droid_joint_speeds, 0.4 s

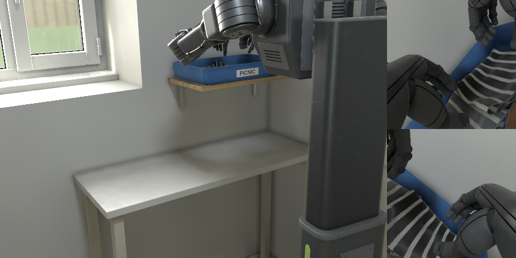R joints 47 20 -17 87 31 -70 9, 692 -189 1238, 30 15 -94, 93 18 33, 33, tips 12 17 105, 18 63 105, 4 63 105, -10 63 102, -23 65 92. L joints 68 6 -59 75 29 -63 42, 674 -75 1238, 27 -17 -95, -90 31 -31, 34, tips 12 -16 105, 17 -62 105, 3 -63 105, -11 -63 102, -23 -65 92. Torso joints 937. Base. Camera -835 737 1420, 88 -39 -29, -41 -91 -3

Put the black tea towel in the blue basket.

[0.06, -0.03, -0.01, -0.18, 0.02, 0.08, -0.06, 0.58, 0.000, 0.000, 0.000, 0.000, 0.000, 0.000, 0.000, 0.000, 0.000, 0.000, 0.000, 0.000, 0.000, 0.000, 0.000, 0.03, -0.07, 0.00, -0.20, 0.04, 0.10, -0.07, 0.58, 0.000, 0.000, 0.000, 0.000, 0.000, 0.000, 0.000, 0.000, 0.000, 0.000, 0.000, 0.000, 0.000, 0.000, 0.000, 0.000, -0.146, 0.036, 0.038]
